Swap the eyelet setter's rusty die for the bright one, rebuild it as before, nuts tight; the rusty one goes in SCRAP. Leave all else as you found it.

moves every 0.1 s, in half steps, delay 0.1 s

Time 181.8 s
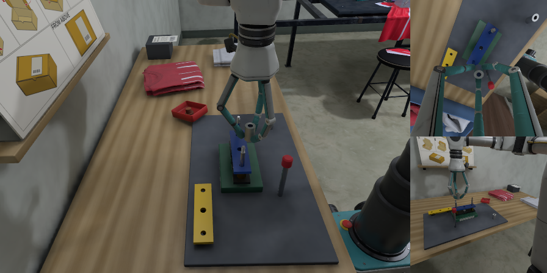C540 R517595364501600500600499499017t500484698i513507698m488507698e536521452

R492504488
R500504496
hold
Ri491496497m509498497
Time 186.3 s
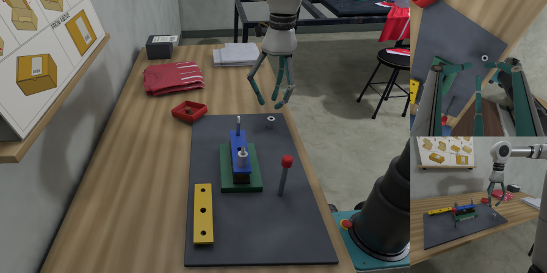C540 R540607415500600499600500499034t500477699i520511700m480511700e562527501

R507558510
R504530503
hold
hold
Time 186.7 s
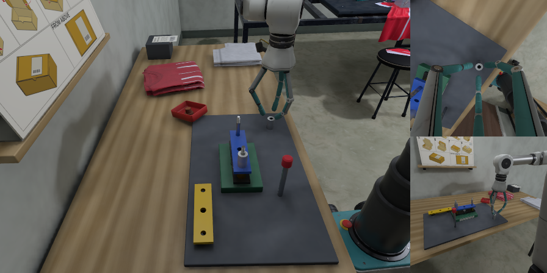C540 R542618419500600500600500499034t500477699i520511700m480511700e565532503

hold
hold
R505520496
R506540495
R506556495
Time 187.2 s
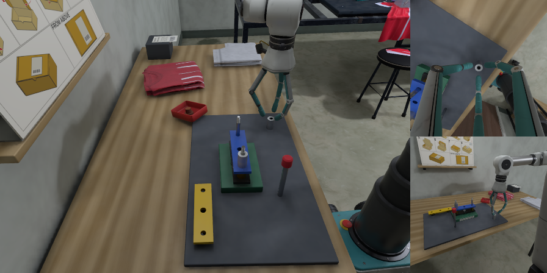C540 R542619419500600500600500499034t500477699i520511700m480511700e565533503

R503554496t500502500i497499500m503499500
R501538497t500508500i495498500m508496500
R501522497t500510500i495497500m505498500
Rt500505500i495497500m505497500
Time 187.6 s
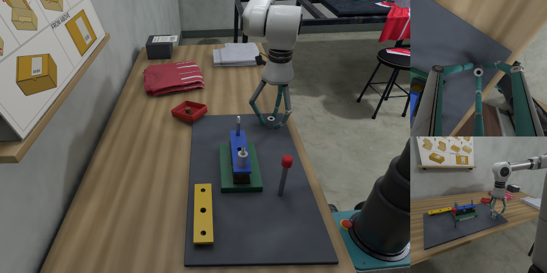C540 R542628419500600500600500499023t500482699i516510700m485509700e564537502

R504504498t500503500i495497500m503498500
Rt500503499i495497498m505497498
Rt500505498i493496497m507496497
Rt500505498
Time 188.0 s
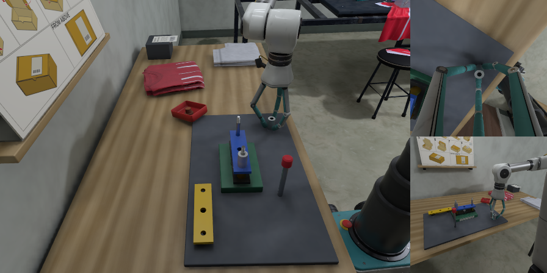C540 R542629419500600500600500499017t500486699i514508700m487507699e564537502

hold
hold
R502476499e505486506
R501448497e506476508
R498412496e507460510
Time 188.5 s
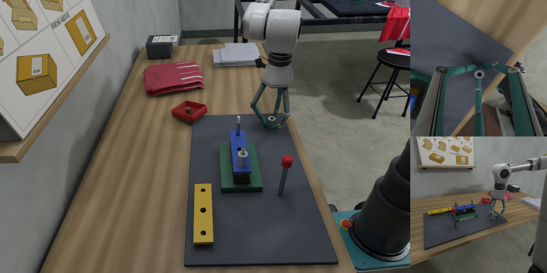C540 R543629419500600500600500499017t500486699i514508699m487507699e564537502

R496386491e505454506
R485370483e496448495
R475366470e483448484
R457380452e464450462
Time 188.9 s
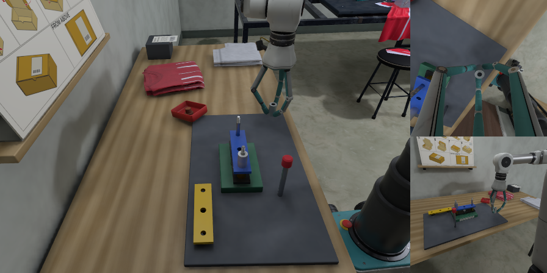C540 R541611417500600500600500499017t500486699i514508699m487507699e563528502

R440398433
R422428415
R413456404
R408478400i494495497m506498498
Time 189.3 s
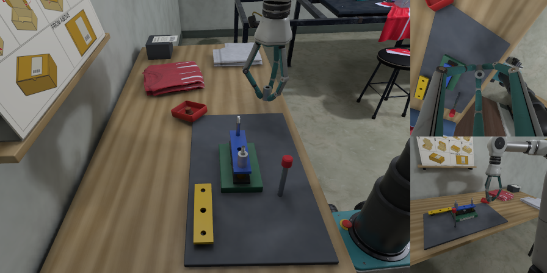C540 R533597409500600500600500499017t500486699i514508699m487507699e556522494

R410492403
R427496420
R445500440
R468502464t500505498i492495497m507496497
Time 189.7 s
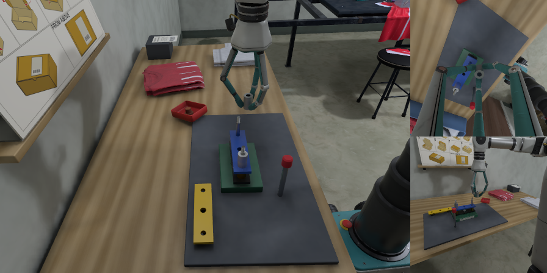C540 R518594394501600500600499499017t500486699i514508699m488508699e545521478

R485504483t500504499i493496498m506497498
hold
hold
hold
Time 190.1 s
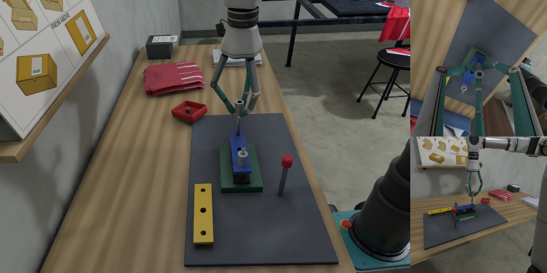C540 R514595390500600500600500499017t500486699i515508699m488507699e543522473

hold
R502502499
R502504499
R502508499
R502514499
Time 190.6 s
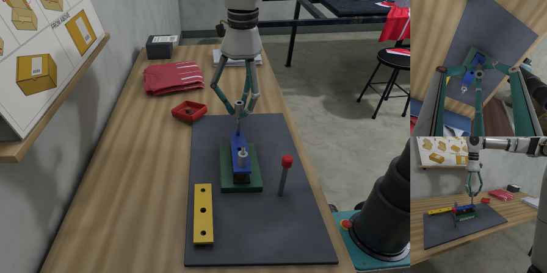C540 R514596390500600500600500499017t500486699i515508699m488507699e543522474

R502522499
R504534498
R503550496e500522504
R503562496e499526503
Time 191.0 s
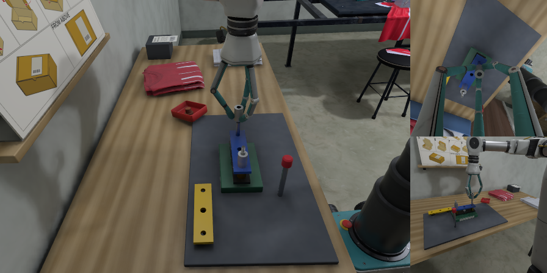C540 R514600390500600500600500499017t500486699i515508699m488507699e543524474

R501562497e499526503
R502552499
R502536499
R504520498
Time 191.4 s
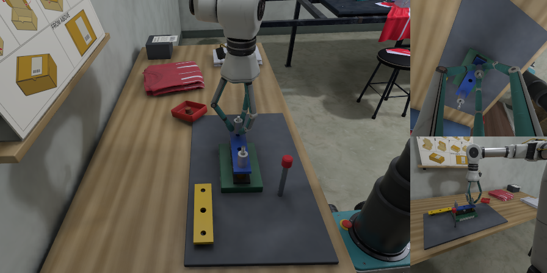C540 R514610390500600500600500499017t500486699i514508699m488507699e542528473

R504510498
hold
hold
hold
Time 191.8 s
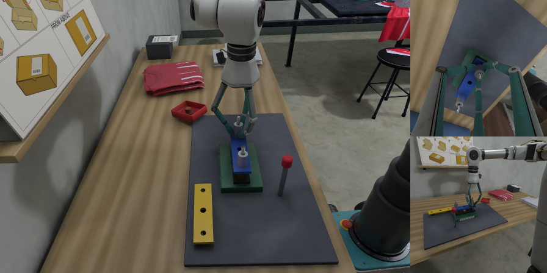C540 R514612390500600500600500499017t500486699i514508699m488507699e542529473

hold
Rm505497499
R502500499
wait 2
R501502497t500502499i496498499m503499499
Rt500499500i500500501m500500501
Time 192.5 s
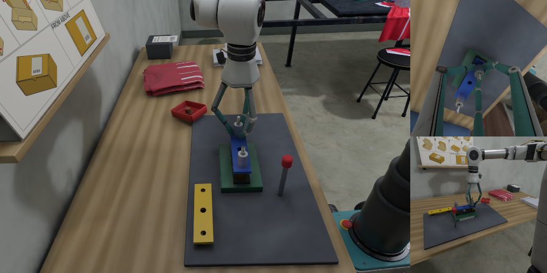C540 R514612390500600500600500499017t500486699i514508699m487507699e542529473

Ri501500500m499500500
R502496499
R502472499t500499500i501500499m499501499
R501446497t500498500i501501500m498501500
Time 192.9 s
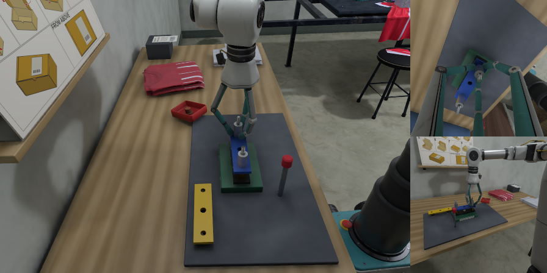C540 R514612390500600500600500499020t500485699i516508699m486507700e542529473

R500410491t500492500i506504500m493504500
R496392482t500487500i511507500m489507500
R481404447t500483500i514509500m486509500
R466436410t500483500i515509500m485509500
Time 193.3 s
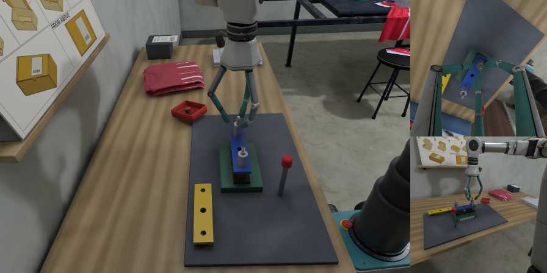C540 R513599389500600500600500499041t500473699i524514699m477513699e542524473

R453468378i509505500
R448486363t500494500
R448498361501498502500
R448510363
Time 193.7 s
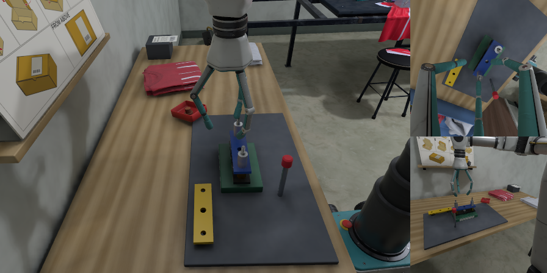C540 R506594371501600500600499499069t500459699i536520699m465520699e537521457

R449532369499498503500
R453556378
R461584399
R470606419
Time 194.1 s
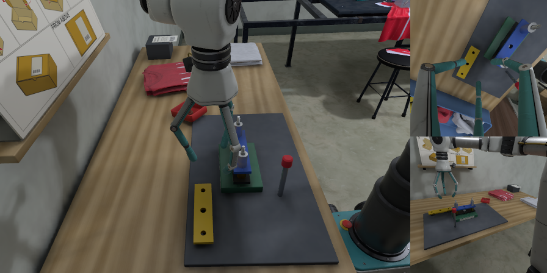C540 R497599350501600500600499500070t500458699i536520699m464520699e533524434

R481614447
R489610468
R495586485
R499560494
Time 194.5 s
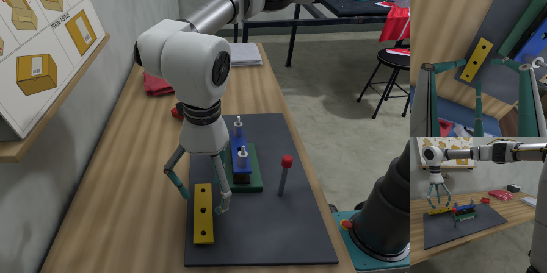C540 R494617341500600500600500500070t500458699i536520699m464520699e534533421

R503530496
R504512498
hold
hold
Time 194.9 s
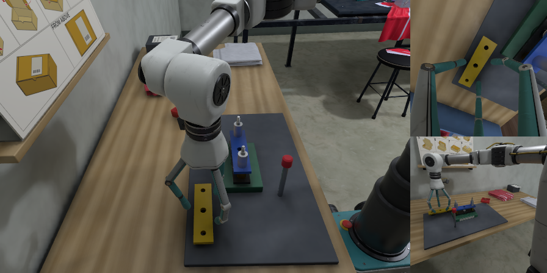C540 R494623341500600500600500500070t500458699i536520699m464520699e534537420

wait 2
R504510498
R504520498
R504528498
R502526499
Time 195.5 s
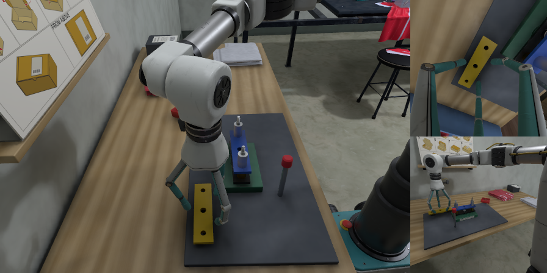C540 R494625341500600500600500500070t500458699i536520699m464520699e534539420

R502518499
hold
hold
Rt500502500i498499500m502499500
